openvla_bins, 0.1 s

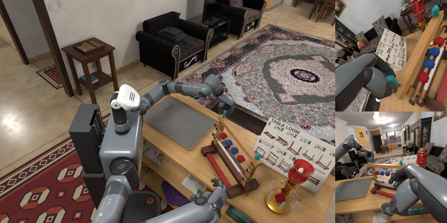R 166 317 919, -26 2 97, 88 -42 24, 55, tips 17 11 124, 27 82 124, 6 83 124, -13 40 66. L 340 8 1311, -2 75 67, -99 -12 11, 12, tips 17 -31 123, 25 -61 125, 6 -59 124, -14 -42 56. Base. Camera 1223, 2 -75 -66

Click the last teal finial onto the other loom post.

128 128 128 128 128 128 145 128 128 128 128 128 128 128 128 128 128 128 128 128 129 129 128 128 128 0 128 128 128 128 128 128 128 128 128 128 128 128 128 128 128
